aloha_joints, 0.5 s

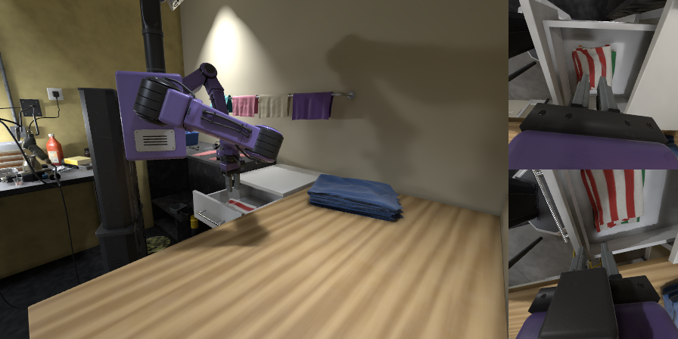R joints 69 13 81 110 -86 -100 15, 327 46 888, 3 5 -100, 90 43 5, 29. L joints 135 37 12 138 -88 -36 19, 334 213 907, 1 -4 -100, 94 33 0, 18. Torso joints 829. Base. Camera 134 -901 1230, 28 92 -26, 96 -29 1
[2.353, 0.640, 0.215, 2.400, -1.544, -0.628, 0.328, 0.19, 1.204, 0.223, 1.421, 1.912, -1.493, -1.754, 0.261, 0.31, 0.829, 0.000, 0.000, 0.000]

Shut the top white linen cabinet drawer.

[2.592, 0.836, 0.070, 2.317, -1.195, -0.830, -0.216, 0.19, 1.088, 0.231, 1.193, 2.160, -1.906, -1.790, 0.575, 0.31, 0.829, 0.000, 0.000, 0.000]
